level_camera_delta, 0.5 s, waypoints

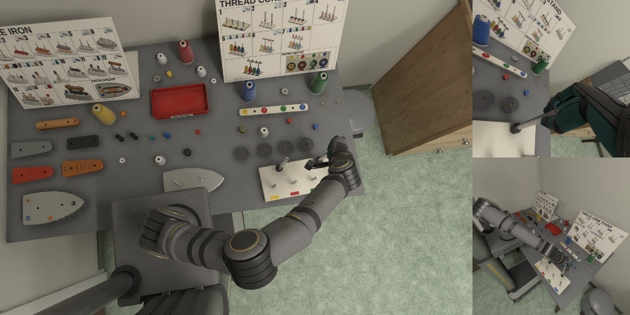R 286 924 203, -1 100 -1, 38 1 92, 5, tips 11 30 104, 17 48 104, 3 48 105. Base. Camera 1095, 0 98 20, 100 0 0

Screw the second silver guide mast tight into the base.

R501500500501618499495t504516494i499493497m501494497 B500500500
